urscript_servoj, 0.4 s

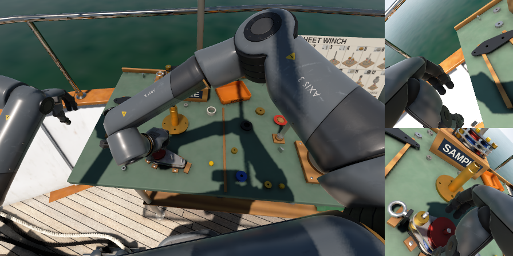R joints 97 18 -102 94 -115 84 -47, 441 60 64, 0 0 -100, 86 -51 0, 65, tips 17 6 123, 27 87 125, 6 88 125, -13 40 66. L joints 14 46 -8 111 35 -78 24, 590 346 143, -1 2 -100, -100 0 1, 46, tips 17 -15 124, 26 -78 125, 6 -78 125, -13 -40 67. Torso joints 713. Base. Head -10 54. Camera 123 -12 608, 58 -10 -81, -17 -99 0
servoj([1.7000, 0.3135, -1.7797, 1.6485, -1.9994, 1.4660, -0.8223]) # right
rq_move(81) # right
set_thumb([0.017, 0.006, 0.123]) # right
set_index([0.027, 0.087, 0.125]) # right
set_middle([0.006, 0.088, 0.125]) # right
set_ring([-0.013, 0.040, 0.066]) # right
servoj([0.2413, 0.8048, -0.1365, 1.9367, 0.6180, -1.3665, 0.4246]) # left
rq_move(132) # left
set_thumb([0.017, -0.015, 0.124]) # left
set_index([0.026, -0.078, 0.125]) # left
set_middle([0.006, -0.078, 0.125]) # left
set_ring([-0.013, -0.040, 0.067]) # left
set_torso([0.713])
set_base([0.000, 0.000, 0.0000])
set_head([-0.1731, 0.9422])

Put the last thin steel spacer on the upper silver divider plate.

servoj([1.7804, 0.3151, -1.7098, 1.6784, -1.9588, 1.4764, -0.9217]) # right
rq_move(158) # right
set_thumb([0.017, 0.021, 0.123]) # right
set_index([0.026, 0.072, 0.125]) # right
set_middle([0.006, 0.072, 0.125]) # right
set_ring([-0.013, 0.040, 0.067]) # right
servoj([0.2414, 0.8050, -0.1358, 1.9347, 0.6193, -1.3654, 0.4232]) # left
rq_move(131) # left
set_index([0.027, -0.077, 0.125]) # left
set_base([0.000, 0.000, 0.0004])
